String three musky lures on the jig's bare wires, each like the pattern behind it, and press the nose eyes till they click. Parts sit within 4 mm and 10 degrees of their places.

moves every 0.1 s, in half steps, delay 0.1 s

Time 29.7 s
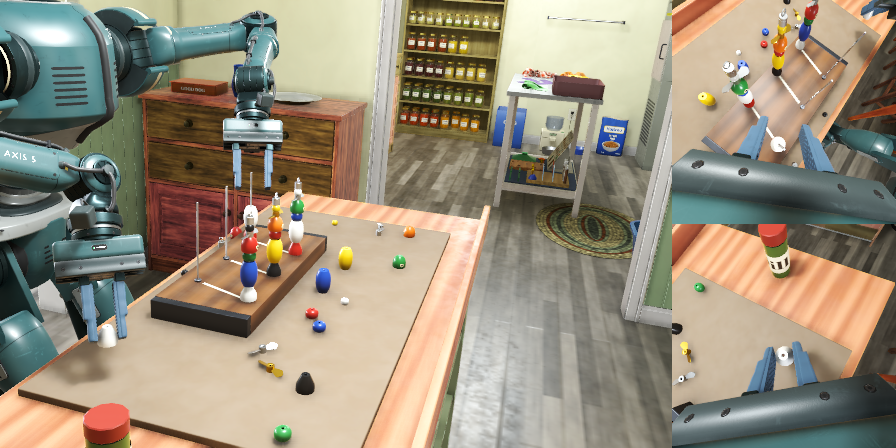C519 R432610437524582448409500458024e369539417 L464589541507583444401501488044e455525645

R542442577500472500500e557474514 L539466415500534500500e540498417
R540442576500470500500e551474516 L556486422498536501500e538522418
R540440576500468500500e549470518 L572500434498536501500e533534421
R540436576500466500500 L585516451500534500500
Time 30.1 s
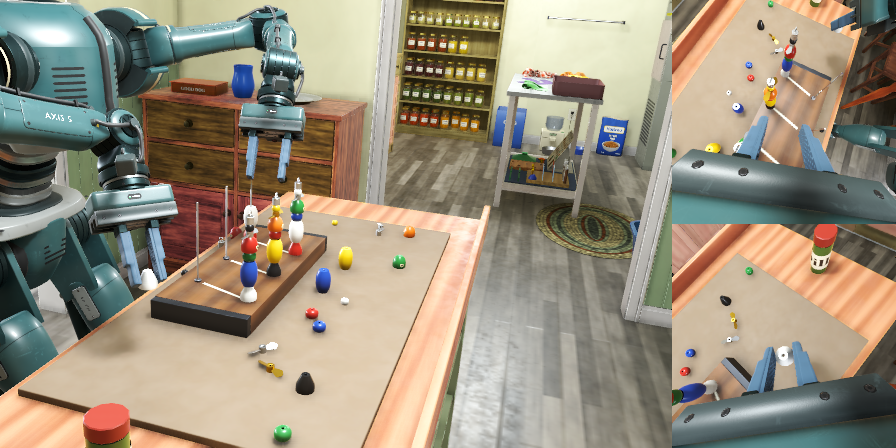C519 R443596456535582455421500439024e385531421 L475582522490583445402500518044e465526623

R536436577500466500500 L590530465499532498500
R531440581500466500500 L590544473499528498500
R524446587500468500500e549464529 L583556479499524498500
R512456595502472499500e556464539 L556576483499518498500
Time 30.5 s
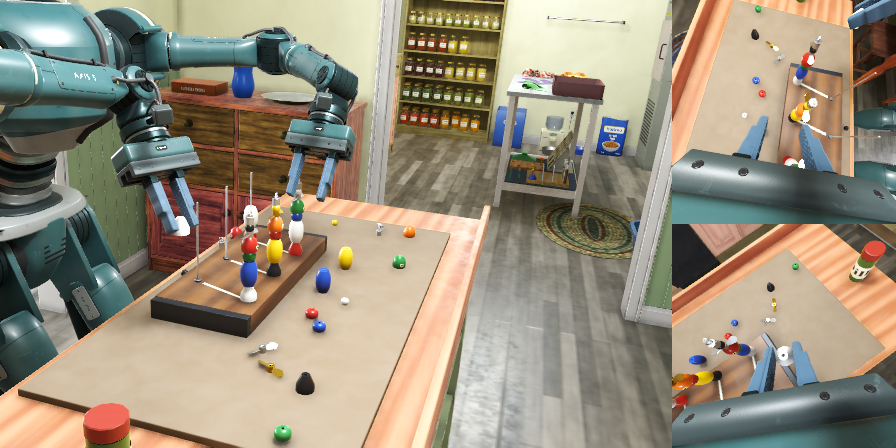C519 R449584471545582463437500423024e392526425 L491587514478583448408499538044e469535609

R500468596502476499500e557470543 L528592487499510498500
R493486586500482500500 L507590496
R490502572500488500500 L498578499
R491514547 L498556499e498524492
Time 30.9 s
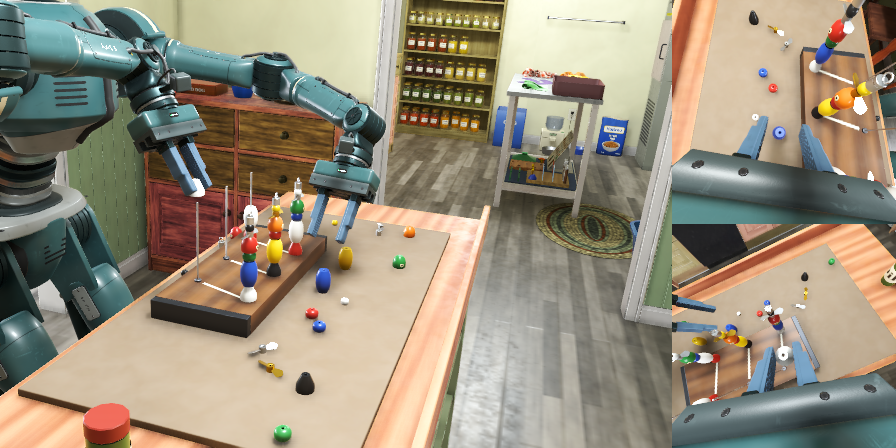C519 R450577491551582472452500412024e405520434 L498605511472582450412499547044e468546598

R494520523 L498538501e498514494
R498514507 L501518502500500500500e499506496
hold
R500502500
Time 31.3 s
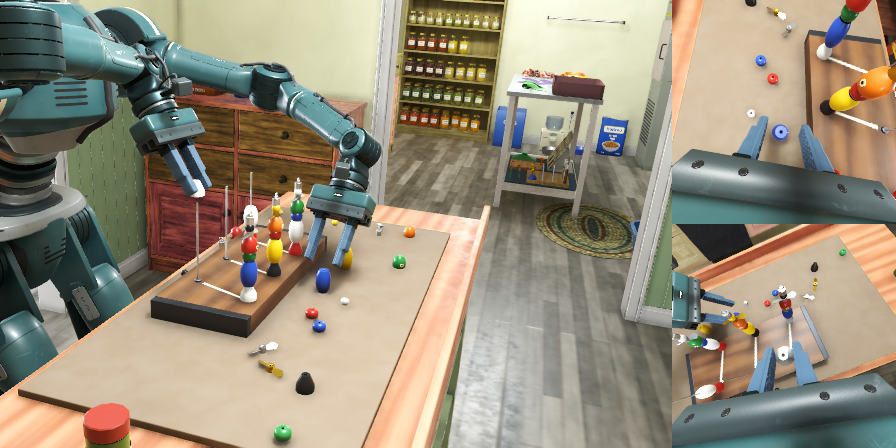C519 R449579498551582474454500411024e411521439 L497614511473582450412499547044e467550596

hold
hold
R500504500 L500500500
R500508500
R502508499
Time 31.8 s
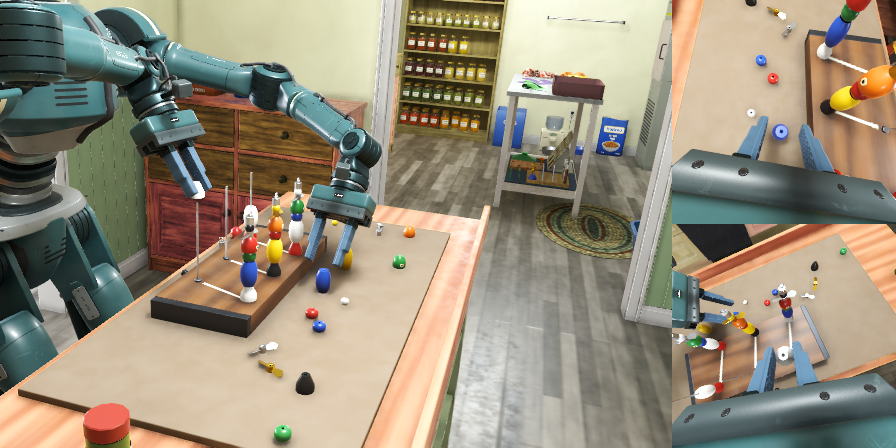C519 R449580498551582474454500411024e411521439 L497614511473582450412499547044e467550596

R502508499
R500508500
R500510500
R500510500
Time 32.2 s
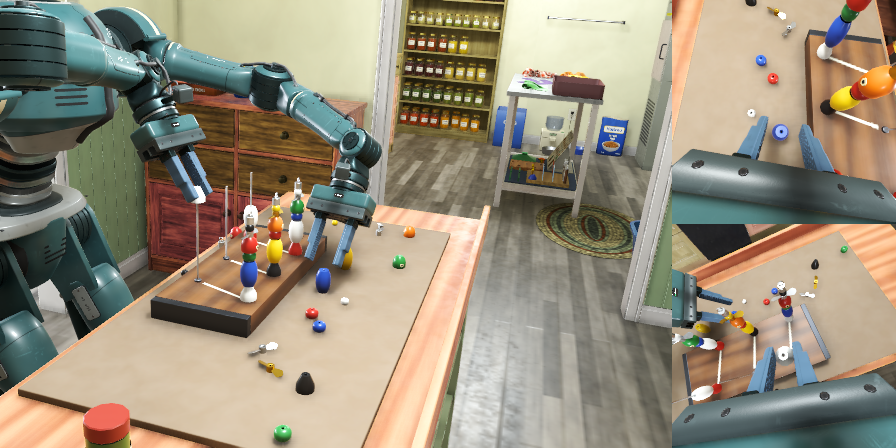C519 R449582498551582474454500411024e412522439 L497614511473582450412499547044e467550596

R500508500
hold
hold
hold
R500514500 L500510500
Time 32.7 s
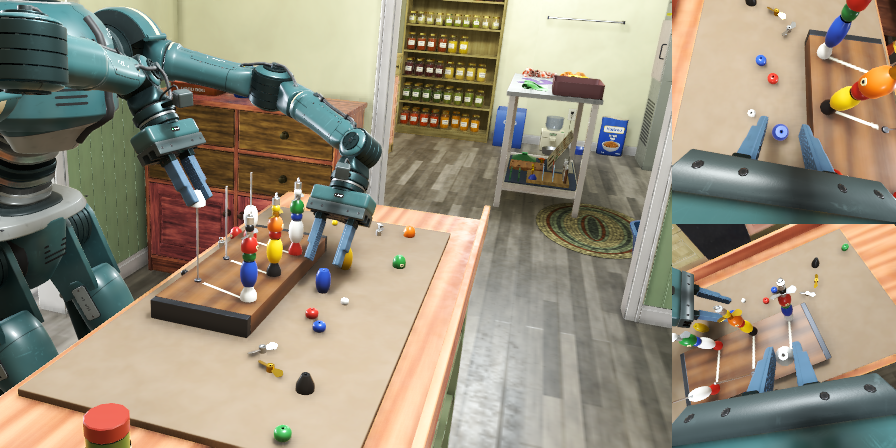C519 R449584498551582474454500411024e412523439 L497614511473582450412499547044e467550596

R500530500 L500522500
R500546500 L500532500
R500558500e511530507 L500536500
R500564500e511534507 L500532500
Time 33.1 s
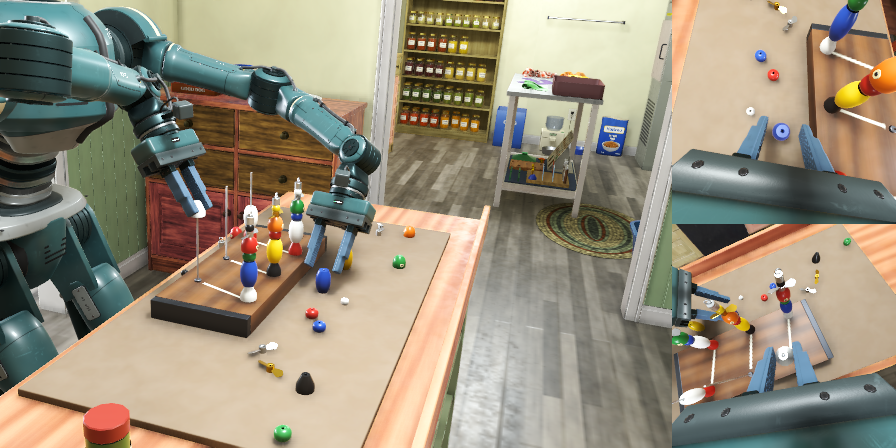C519 R449590498551582474454500411024e413527440 L497618511473582450412499547044e467553595

R500564500e511534507 L500524500
R500564500 L500516500
R500562500 L500508500500500500460
R498556501 L500504500500500500460
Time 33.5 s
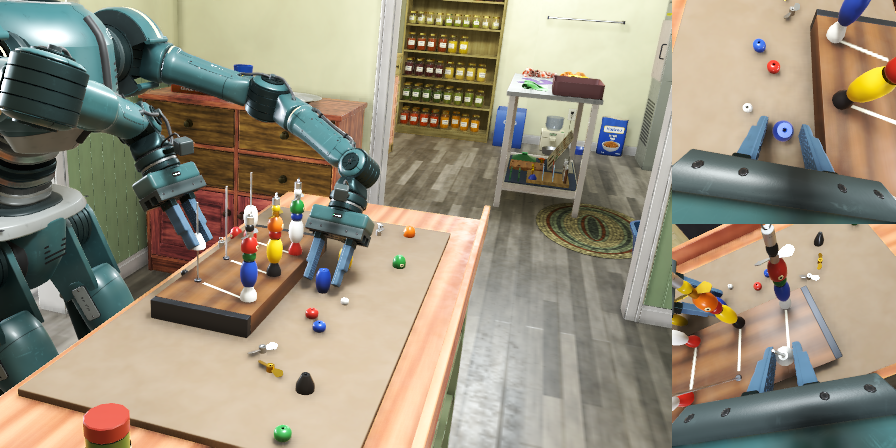C519 R449604497551582473454500411024e415535441 L497623511473582450412499547044e466556594

R498546501 L499502498500500500460
R498532501 L500500500
R500520500500500500519 L500500500
hold
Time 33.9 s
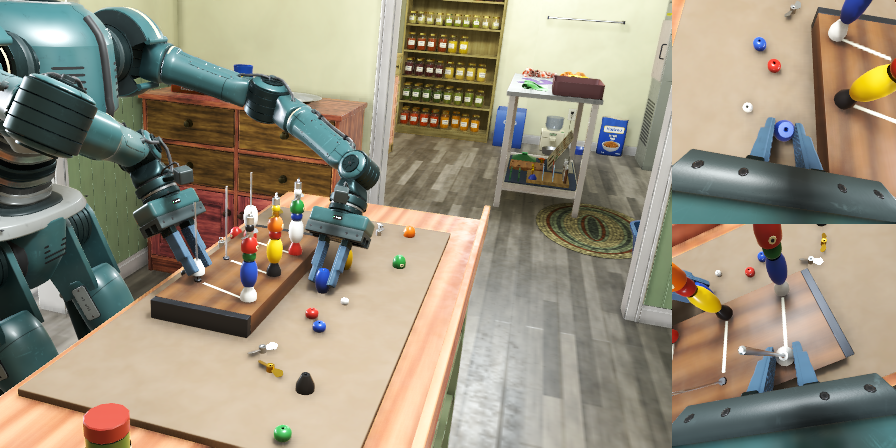C519 R449614497551582473454500411024e416542442 L497624511473582450412499547025e466556593

R500502500
hold
hold
hold
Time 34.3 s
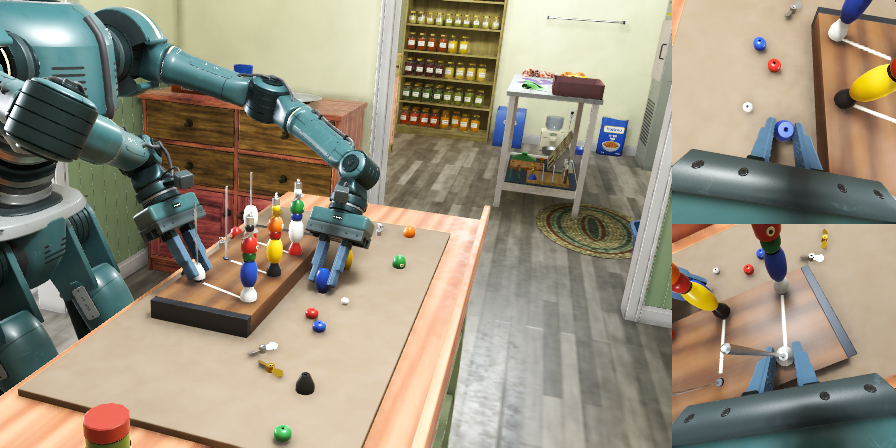C519 R449615497551582473454500411024e416543443 L498624511473582450412499547025e466556593

hold
hold
hold
hold
R500480500e499484498
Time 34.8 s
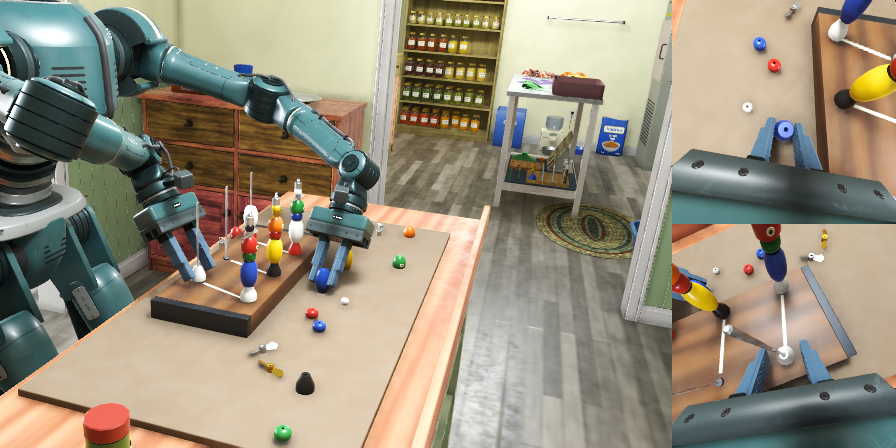C519 R449615497551582473454500411043e416543443 L497624511473582450412499547025e466556593

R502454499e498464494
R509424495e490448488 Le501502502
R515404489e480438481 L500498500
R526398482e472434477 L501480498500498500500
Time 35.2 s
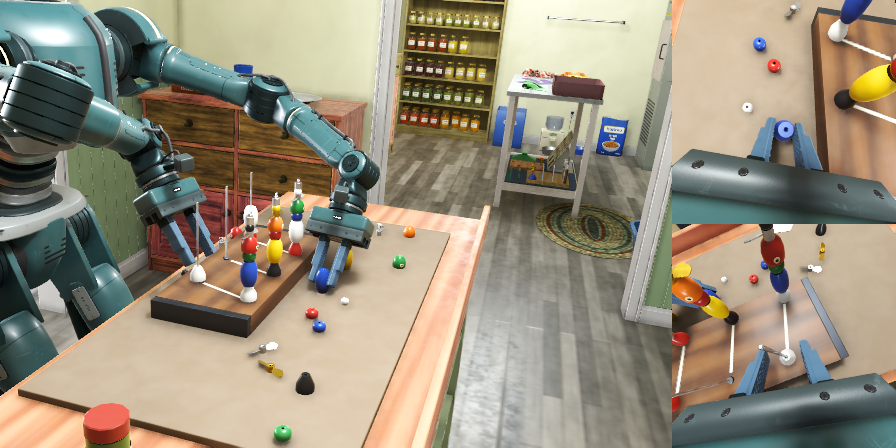C519 R450606497551582474454500411043e415536441 L497624511473582450412499547025e466556593

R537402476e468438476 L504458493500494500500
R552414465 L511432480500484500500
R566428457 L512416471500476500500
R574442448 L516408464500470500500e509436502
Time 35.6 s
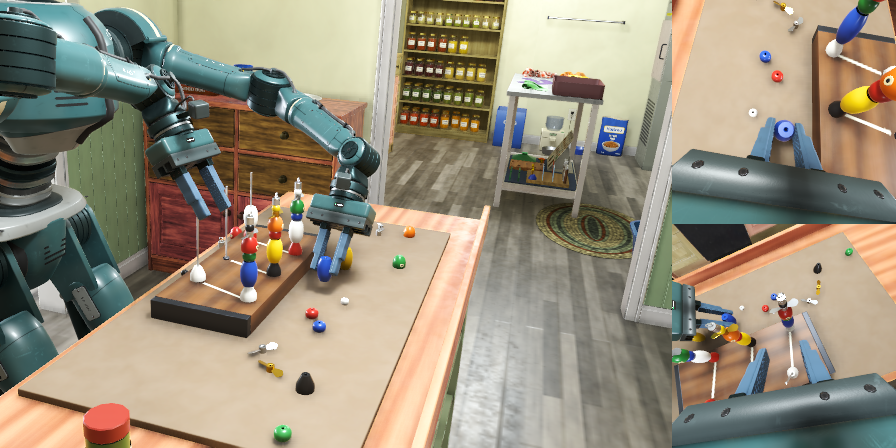C519 R458585492551582474454500411043e408523436 L498615509476582448409499542025e467552595

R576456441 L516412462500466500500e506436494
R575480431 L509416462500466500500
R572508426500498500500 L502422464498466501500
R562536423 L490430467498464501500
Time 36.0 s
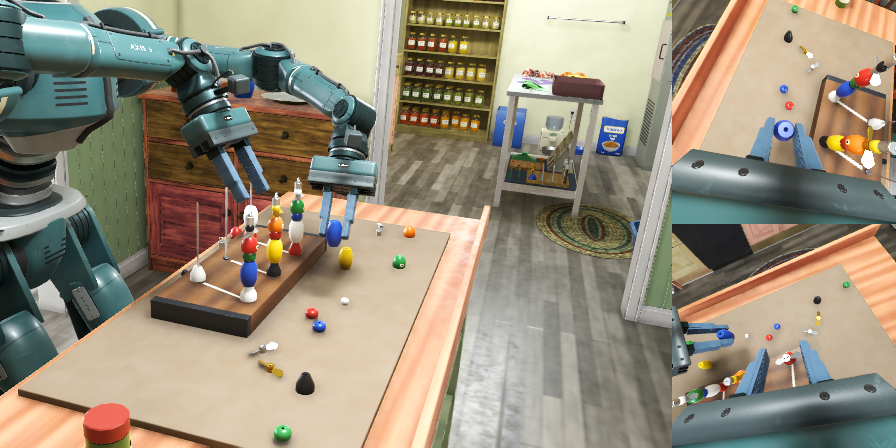C519 R474575479551582474454500411043e403521433 L502596501489583445402500518026e468538595

R552554424e490530486 L477432473500464500500
R541566423e490528488 L459440481500466500500
R537570422 L445450485501466502500e485416505
R534570421 L435462493501464502500
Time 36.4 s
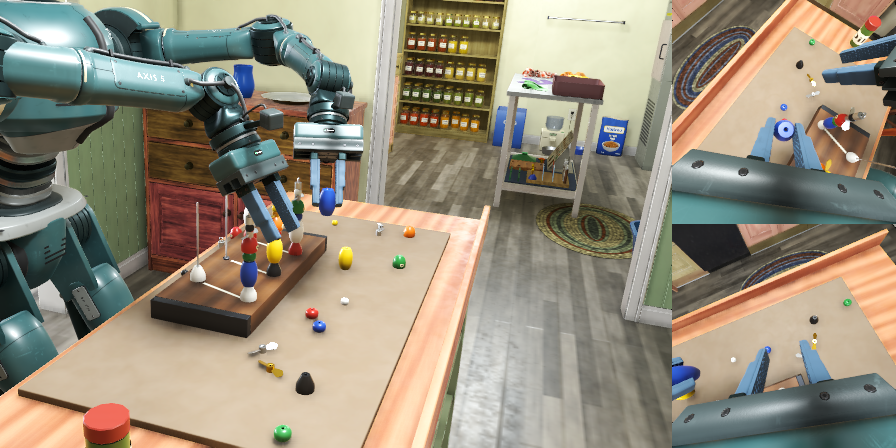C519 R486585462551582474455500411043e401527430 L497581495505582443400501492025e467525596

R530572420 L428472497501464502500
R527576423 L423482502501464502500
R525578430 L420486505501464502500
R519574444 L414488505500464500500e446416466
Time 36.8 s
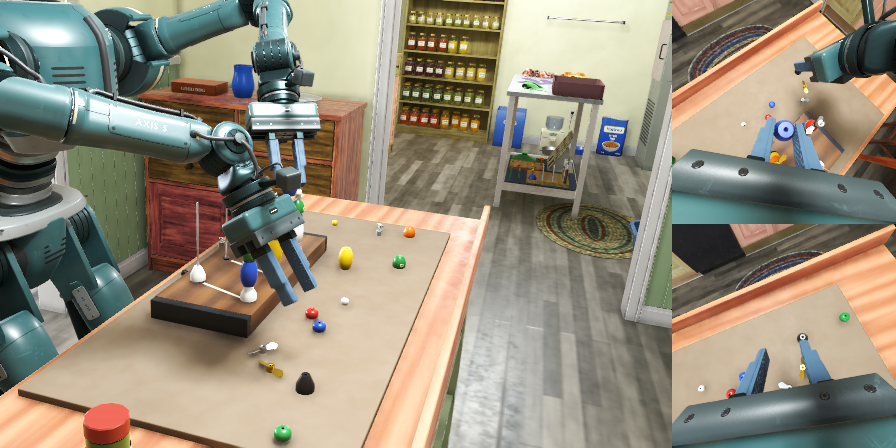C519 R493600444551582474455500411043e400535428 L482575494520583447406501466025e461505595

R513566459 L410490506500464500500e442422459
R506552477 L404492508499466502500e444438459
R504536493 L405498510499470502500e450452459
R500520500 L417514510501476502500e461472460
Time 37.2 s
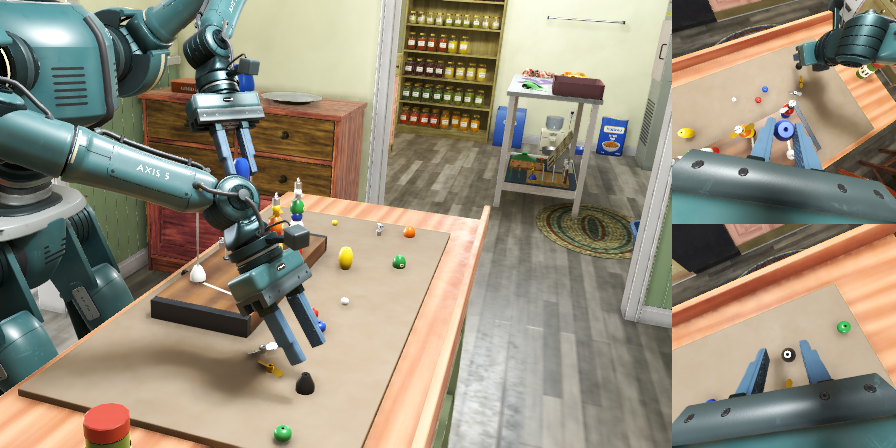C519 R496614435551582474455500411043e401542429 L462572496534582454418502443025e449489586

L438526508501484502500e474488462
R500502500 L462530505
L484526503
L496518501
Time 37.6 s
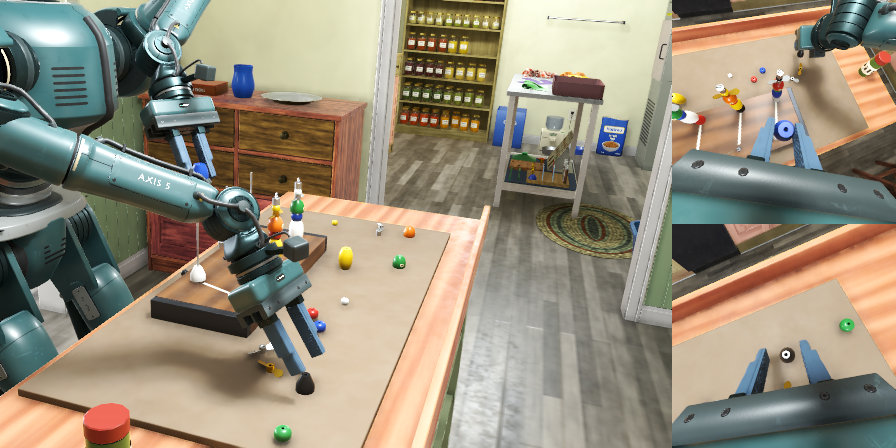C519 R497617434551582474455500411043e402543430 L448577498539582459426501433025e443485579

hold
hold
hold
L500502500
L500506500
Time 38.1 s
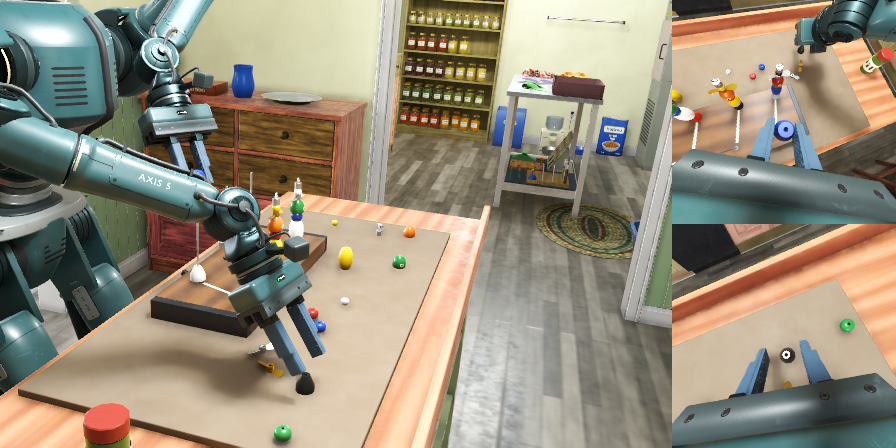C519 R497617434551582474455500411043e402543430 L448579498539582458426501433025e444486578

L500512500
L500512500
L499510498
L500510500
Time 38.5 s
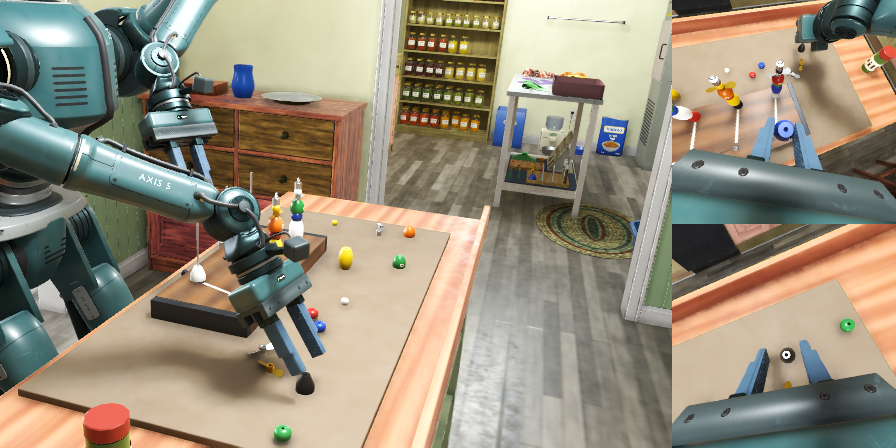C519 R497617434551582474455500411043e402543430 L448581498539582458426501433025e444487577

L500508500
L500504500
hold
hold
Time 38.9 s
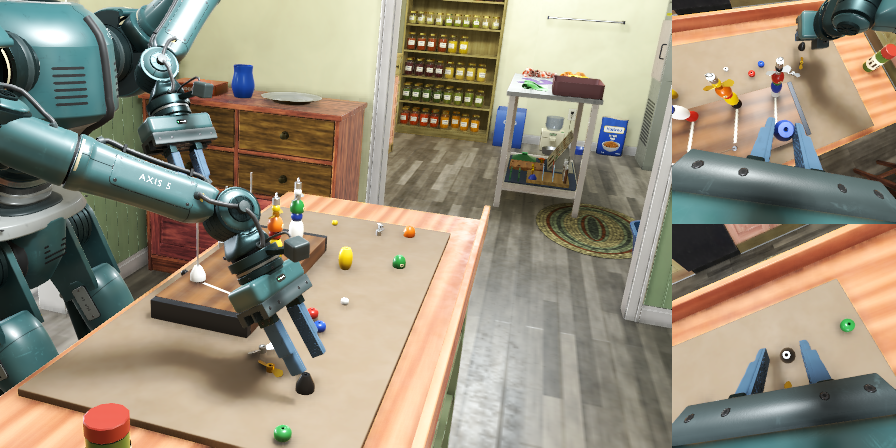C519 R497617435551582474455500411043e402543430 L448582498539582458426501433025e445488576

R500508500 L500514500
R500518500 L500532500
R500526500 L500550500
R500528500 L500562500e514536471
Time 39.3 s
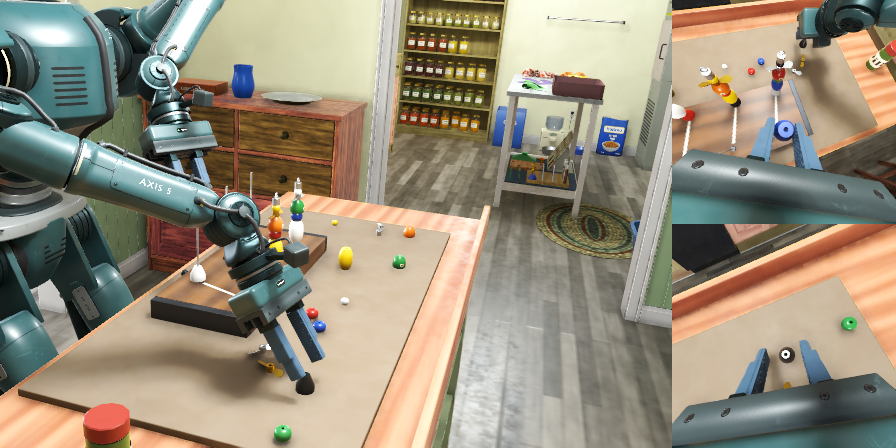C519 R497619434551582474455500411043e402544430 L448587498539582458426501433025e446490574

R500526500 L500568500e521548473
R499520498 L500566500e535566485
R500514500 L502558501e533566492
R501508502500500500460 L501550502e528556496
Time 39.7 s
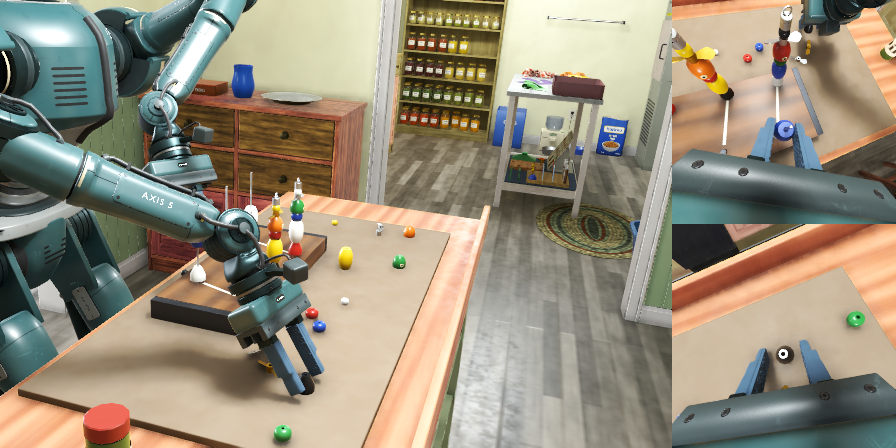C519 R497624434551582474455500411043e403547431 L447601498538582458426501433025e451501569

R500502500500500500460 L500534500e517540495
R500500500500500500460 L500520500500500500519
L500510500
hold
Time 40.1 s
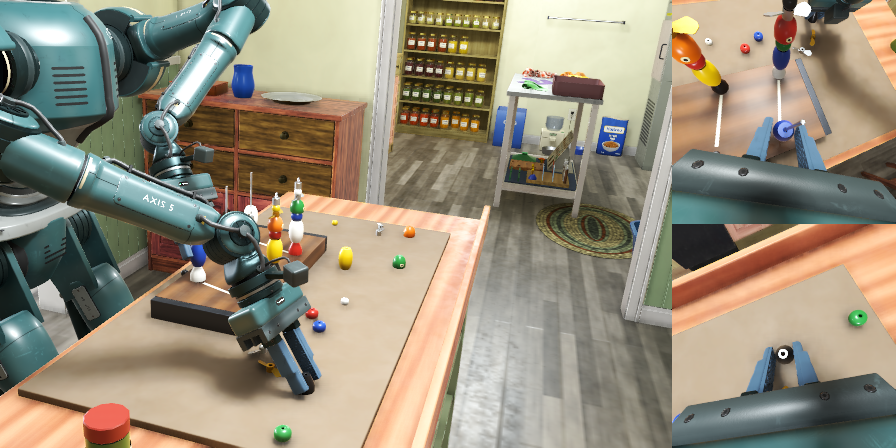C519 R497625434551582474455500411025e403547431 L447608498538582458425500433036e455510568

hold
hold
hold
R497482505 L500480500
R494458514 L502454499
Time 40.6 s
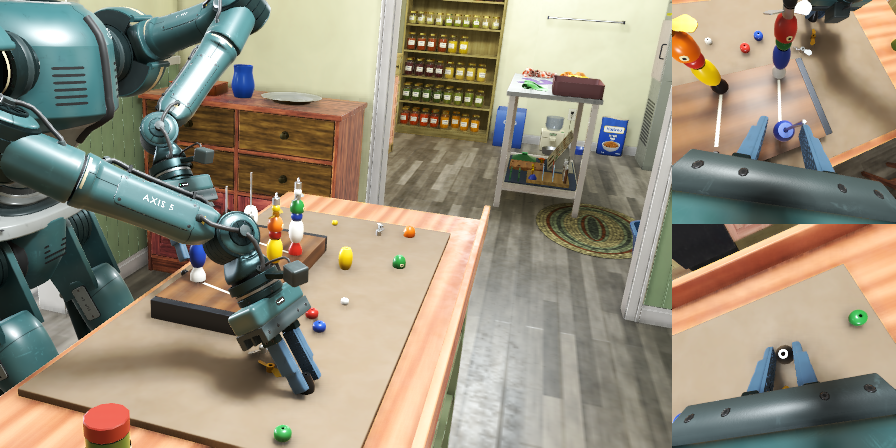C519 R497625435551582474455500411024e403547431 L447608498538582458425500433044e455510568

R489432533500498500500e490460488 L504424501e483440528
R483418549500496500500e490452488 L509404502e479426540
R479414561500494500500 L523398506500506500500e482430558
R478416565501494502500 L538406509500512500500e490444570
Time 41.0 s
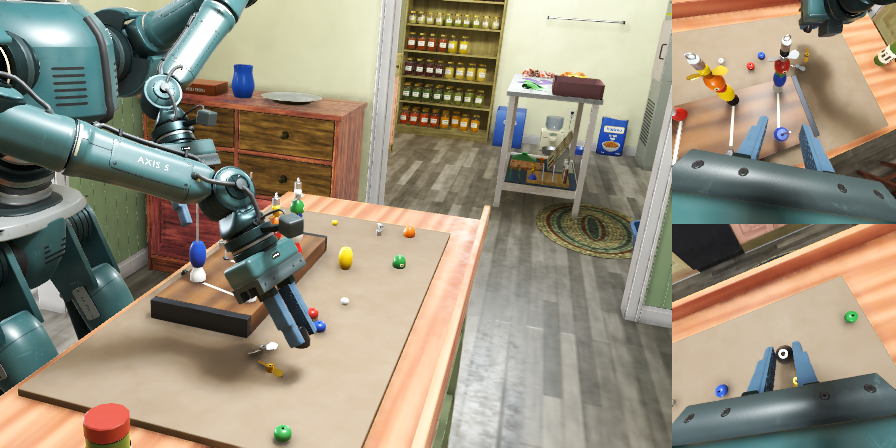C519 R494609443552582475457500410024e401540429 L449590498538582458425501434044e452499574

R479420567501494502500 L561426521500516500500e502466583
R479422569500494500500 L581450534500520500500e515488590
R476426572500494500500 L591472544500522500500e521508590
R473428577500494500500 L592484547500524500500e524524587
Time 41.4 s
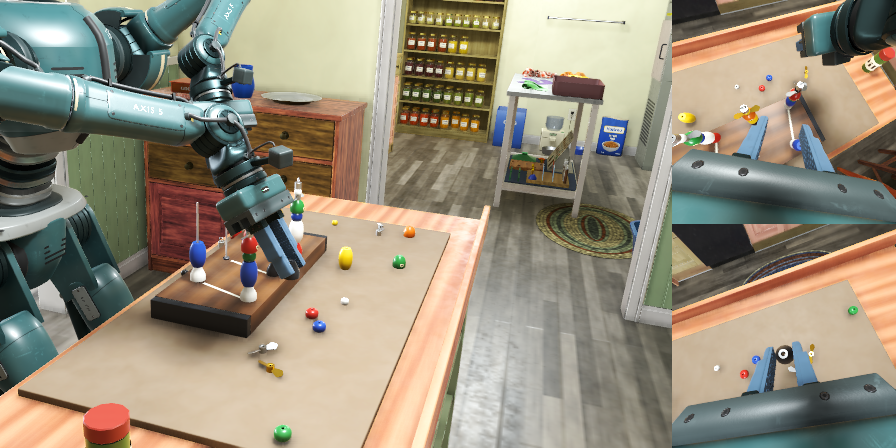C519 R489592458553582477461500408024e400531428 L464576504532583453417500444044e452491591

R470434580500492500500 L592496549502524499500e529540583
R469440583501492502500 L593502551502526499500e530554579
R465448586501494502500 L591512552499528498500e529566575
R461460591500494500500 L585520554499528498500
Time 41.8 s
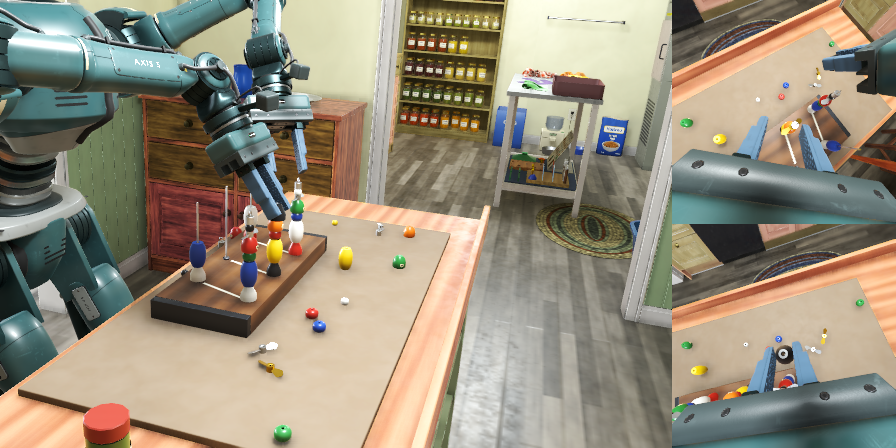C519 R482577476554582480466500406024e402524431 L484575515522583449408500460044e458499610

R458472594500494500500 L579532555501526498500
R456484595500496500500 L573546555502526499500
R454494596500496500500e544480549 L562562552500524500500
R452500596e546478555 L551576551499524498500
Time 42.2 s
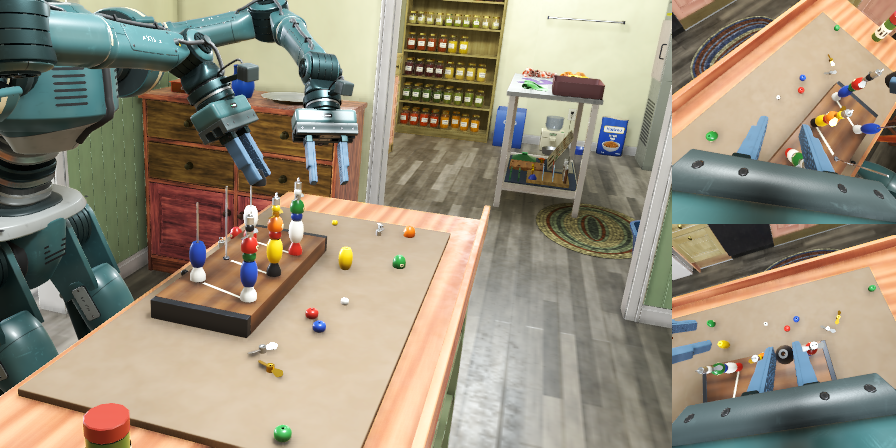C519 R472572496555582482469500405024e409519438 L501584526511583445402499479044e463517622

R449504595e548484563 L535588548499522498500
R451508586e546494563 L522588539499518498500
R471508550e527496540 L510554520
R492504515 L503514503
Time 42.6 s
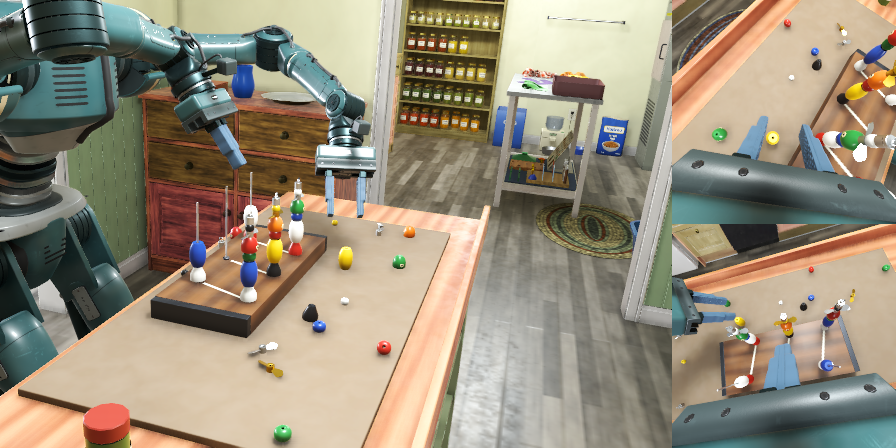C519 R462573516555582483470500404000e419515451 L507602536503582444400499493044e465533626

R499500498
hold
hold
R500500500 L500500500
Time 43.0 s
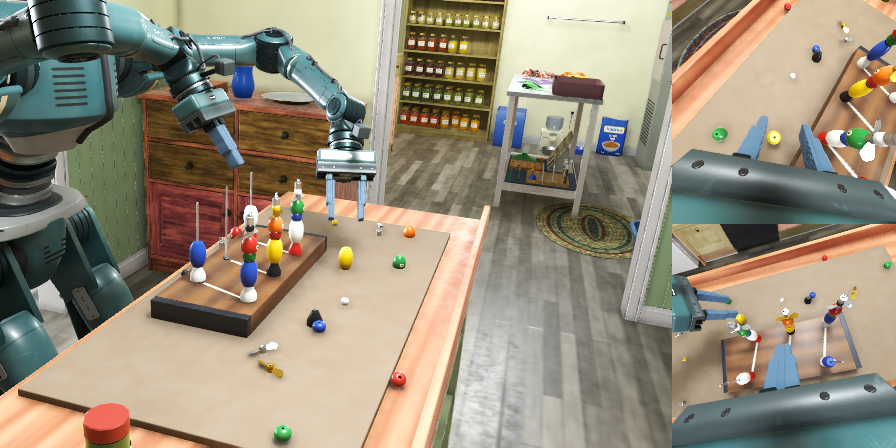C519 R462573516555582483470500405000e420515453 L508602536503582443400499494044e465534626

hold
R502500499500500500538
R511498488500502500500 L514502504500496500500
R523496474501504502500 L533504511502490501500
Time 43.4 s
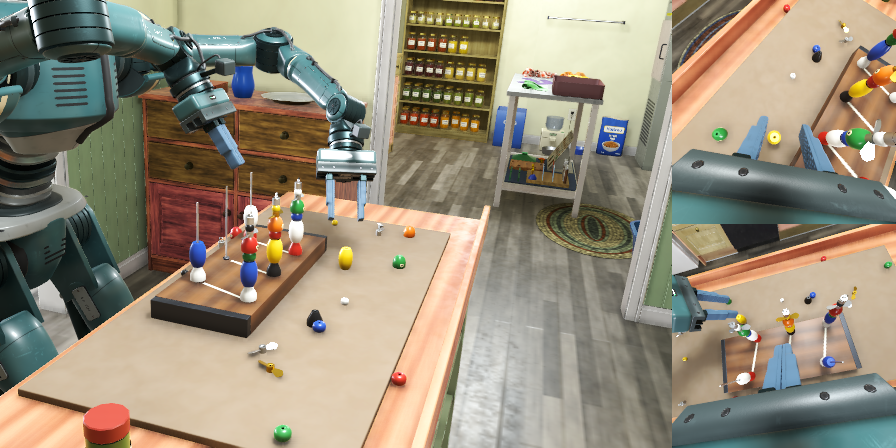C519 R463573515555582482470500405008e420515452 L509602536504582444400500492044e465534626

R543492456502512506500 L548506515506480500500
R559490440502520508500 L557506514509472502500
R566498434505526509500 L557506516509466502500
R568510434505530511500e501512496 L553508515509466502500
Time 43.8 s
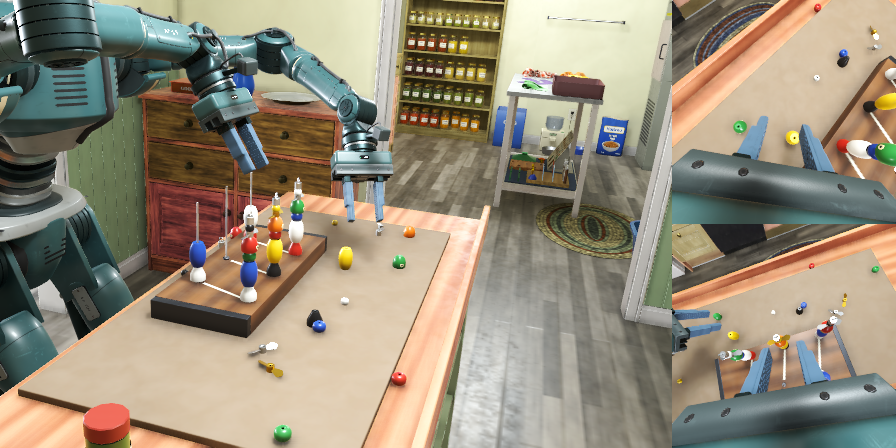C519 R474572503548585477457500410038e418517448 L520604539513586450404499473044e466533622

R562524442505532511500e507514504 L550512514507466502500
R556534452507532508500e517522514 L548518513507466504500
R553544455507530508500 L546524513507466504500
R550548458507530510500 L542530514507466504500e506502458
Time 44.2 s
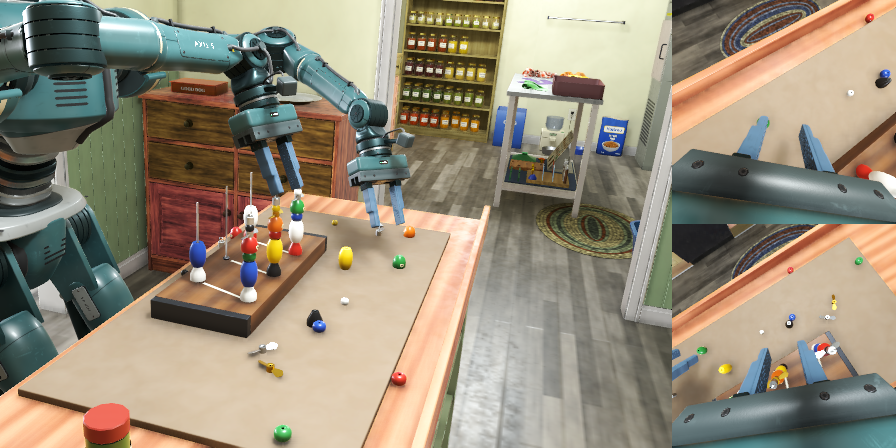C519 R486577493536589472439500421038e419520449 L529606541522588459412499452044e467533617

R545552463509532508500 L535540512507470504500
R543556464509532508500 L526544509507474504500
R541562463509530508500 L514542506505482503500
R536568462510530505500 L507534502
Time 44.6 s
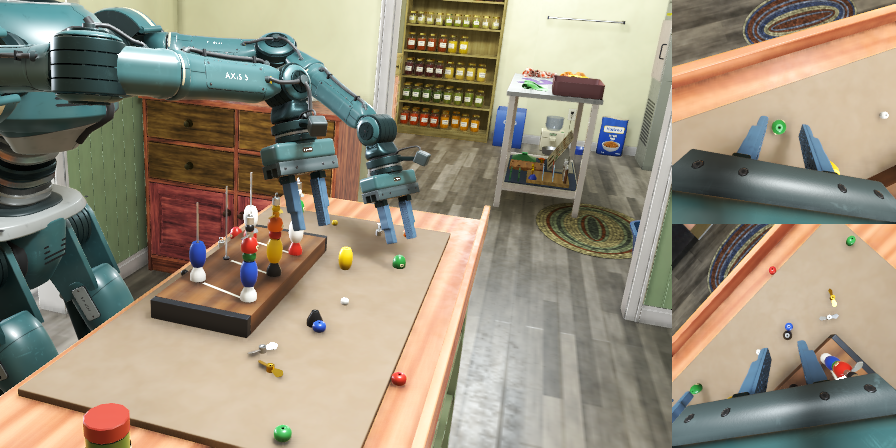C519 R496589484522593471422499438038e424528454 L536615544527591469424500434044e469535608

R526576463510530505500 L502520501500498500500
R514584462510528505500e506546513
R504582472507522502500e502542508
R498572480504516501500e499538504
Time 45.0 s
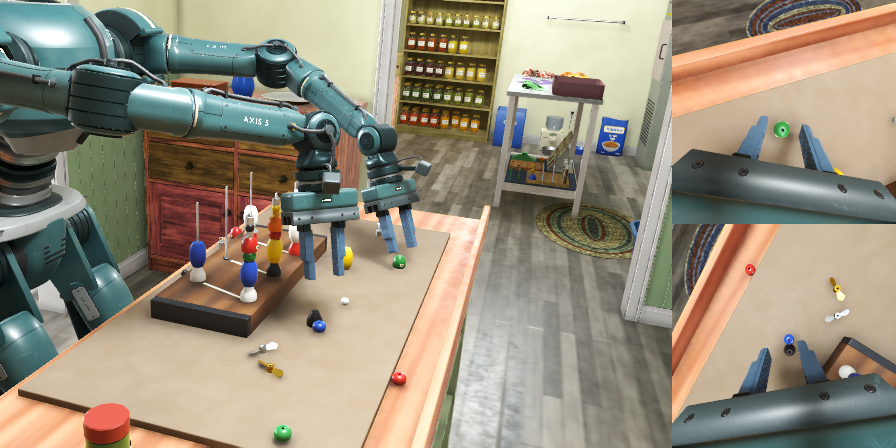C519 R500607476512596474410499456038e427539459 L537619544527591470426500433044e469539606

R498554492504508501500e499530504
R499536498e502518506
R500520500
hold
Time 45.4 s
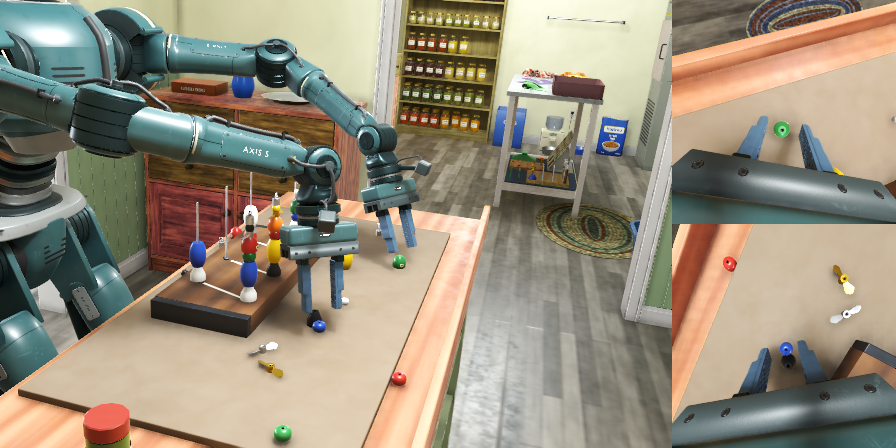C519 R500617474510597476408500461038e427545460 L537619544527591470426500433044e469538606

hold
hold
R500508500
R500516500
R500524500
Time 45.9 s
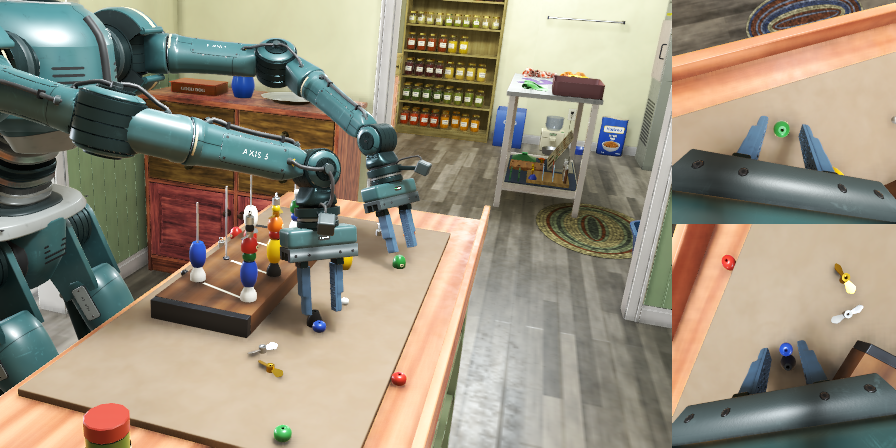C519 R500618474510597476408500461038e427546460 L537619544527591470426500433044e469538606

R500526500
R500524500
R500518500
R500510500
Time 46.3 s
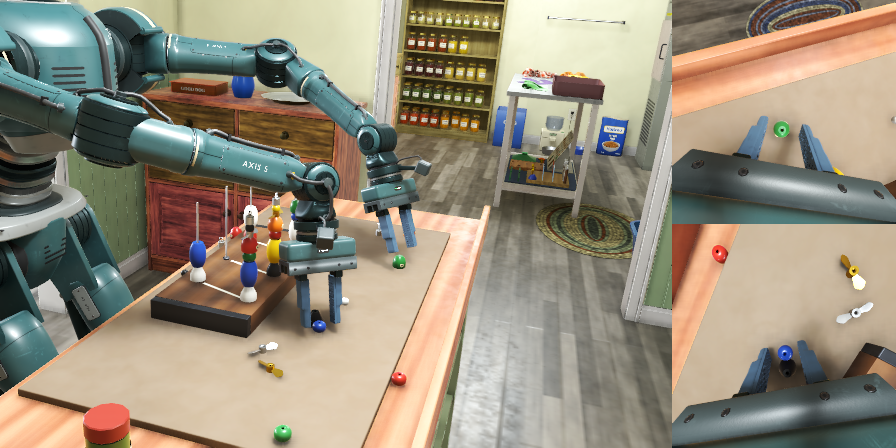C519 R500624474510597476408500461038e428549461 L537619544527591470426500433044e469538606

R500506500
R500504500
hold
hold
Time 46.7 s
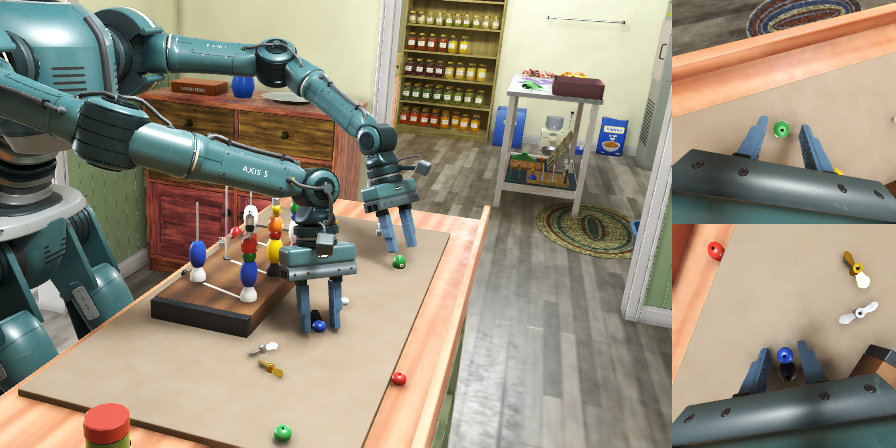C519 R500625474510597476408500461038e428550462 L537619544527591470426500433044e469538606

R500500500500500500462
hold
hold
hold
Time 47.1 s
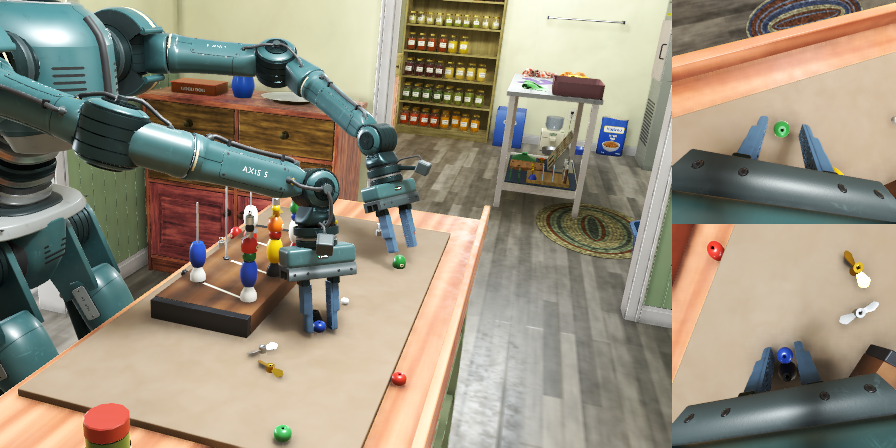C519 R500625474510597476408500461025e427550462 L537619544527591470426500433044e469538606

hold
hold
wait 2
R501478504
R503454510500496500500
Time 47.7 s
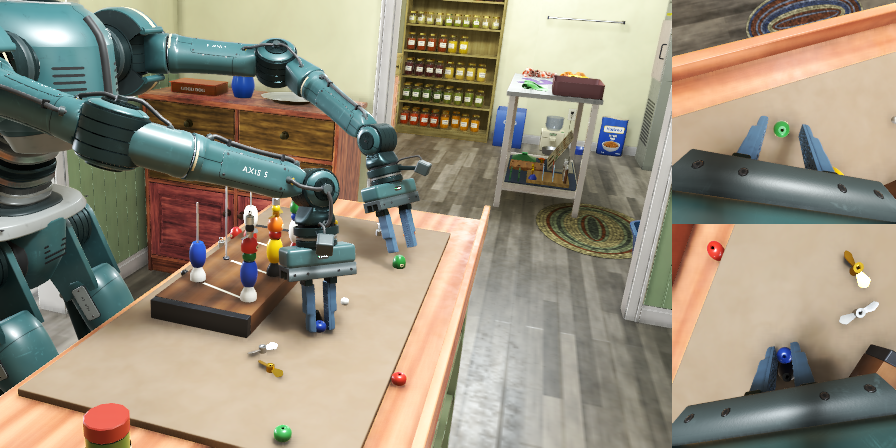C519 R500625474510597476408500461020e427550462 L537619544527591470426500433044e469538606

R508428520500492500500
R512408534500488500500e511450507
R512400547500482500500e512446513
R509406556500480500500e510448520
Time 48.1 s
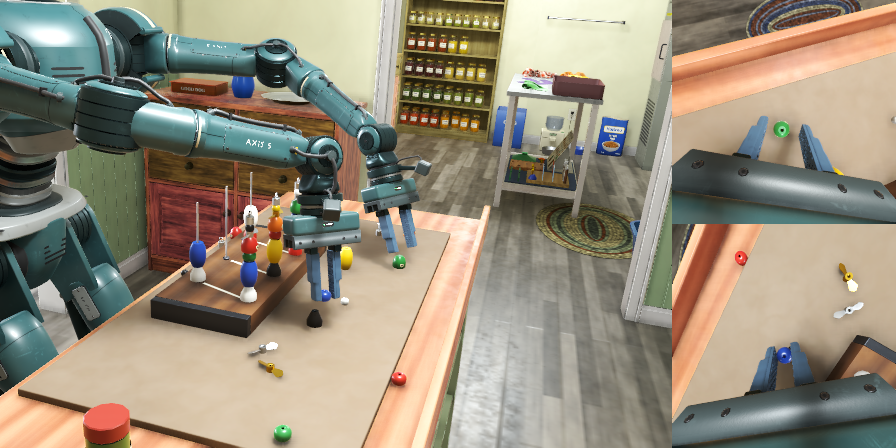C519 R502611478512596477410500456020e428543461 L537619544527591470426500433044e469539606

R499412565500478500500
R486420571501476502500
R474430579501476502500
R465440584500476500500
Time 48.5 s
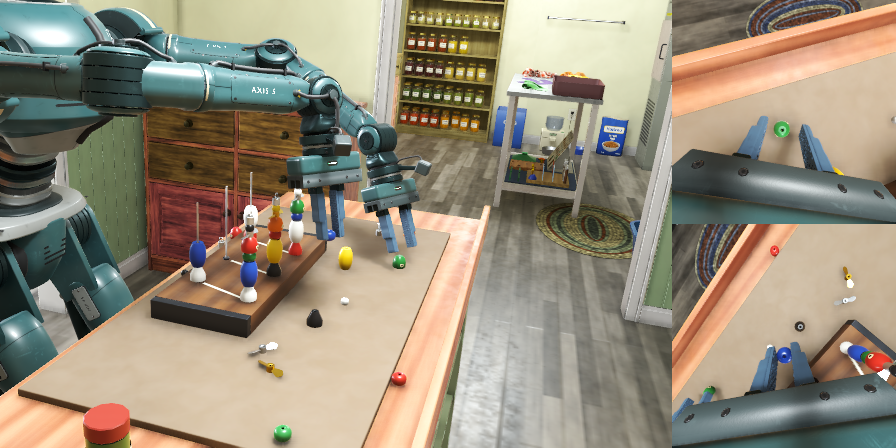C519 R501589494516597479420500439020e430530465 L537619544527591470426500433044e469539606

R457448586500474500500
R451454588500474500500
R448460589500476500500e502470520
R445466588501476502500e504470526
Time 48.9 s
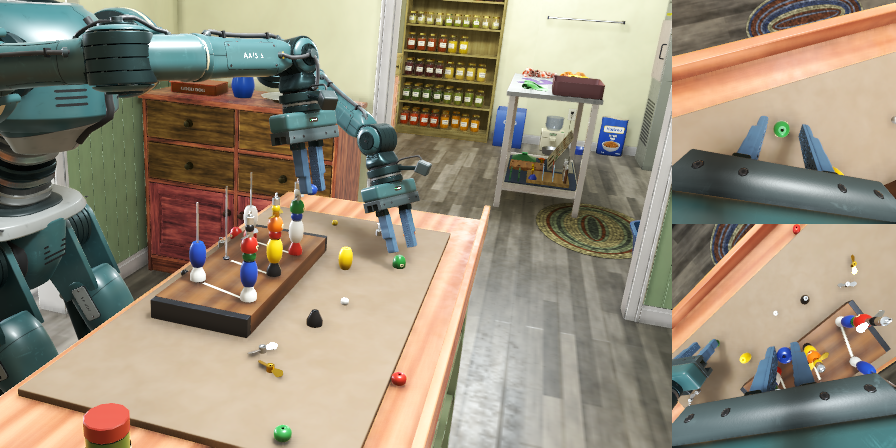C519 R491578514520596482433500425020e430524468 L537619544527591470426500433044e469538606

R443474588501476502500
R439482589500480500500
R434494587500482500500
R433506581501484502500
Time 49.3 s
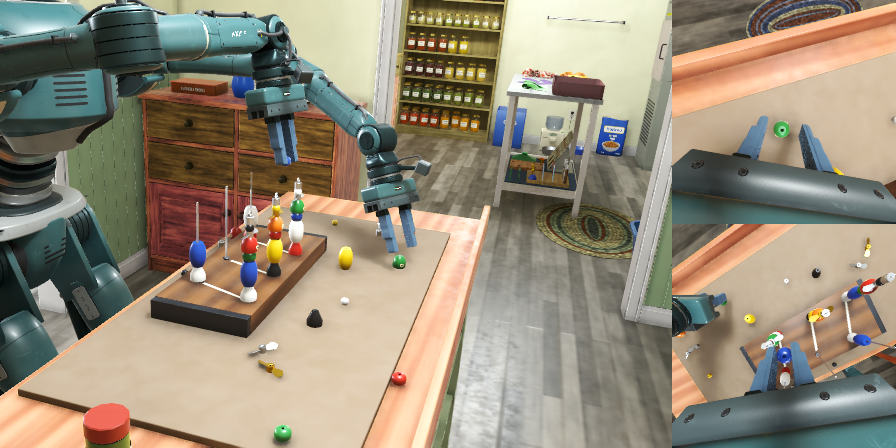C519 R480573531522596486445500416020e431521474 L537619544527591470426500433044e469538606

R440520570501488502500
R452528554500492500500e506502534
R471530534
R486524517
